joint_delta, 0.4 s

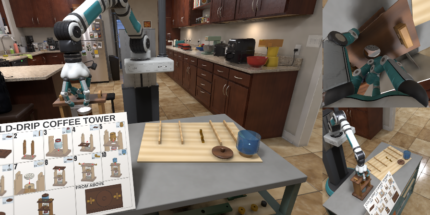R joints 29 43 77 0 61 -27, 625 -306 261, 0 0 -100, 100 -3 0, 89, tips 0 -71 147, -20 7 93, 25 35 147, -25 36 147, 10 3 128. Torso joints 776. Base. Camera 1380 -133 502, -91 19 -37, 21 98 -2

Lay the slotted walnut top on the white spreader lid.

R501502498500500499521t500487500i500500500m505507500r495507500l500500500 B500500500
